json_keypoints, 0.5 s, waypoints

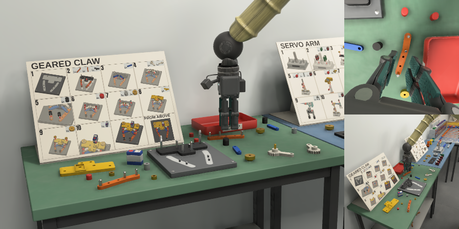R 817 -310 813, 0 0 -100, 66 -75 0, 30. Base. Camera 55 869 1188, 62 -74 -24, -77 -63 -4
{"arm": {"points": [816.9, -309.5, 932.8, 800.9, -290.7, 812.8, 833.9, -328.3, 812.9]}, "base": [0.0, 0.0, 0.000]}

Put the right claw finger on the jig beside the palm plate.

{"arm": {"points": [818.3, -310.0, 899.2, 802.3, -291.2, 779.1, 835.2, -328.8, 779.3]}}
